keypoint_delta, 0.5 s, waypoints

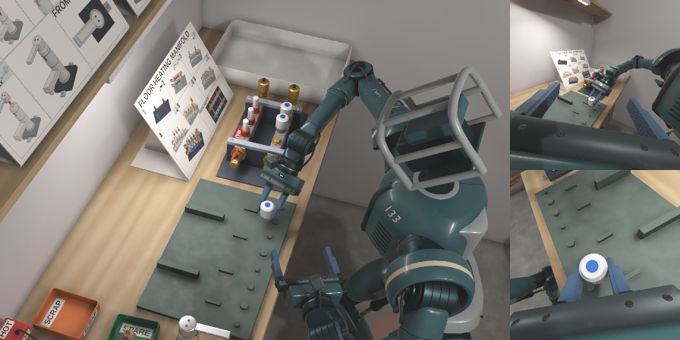R 92 1371 1104, -41 71 -57, -81 0 58, 37. L 147 1129 786, -19 7 98, 98 12 18, 110. Base. Camera 2241, 3 74 67, 100 -4 0

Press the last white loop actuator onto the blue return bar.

R501440585490500513546500467 L500499500 B500500500
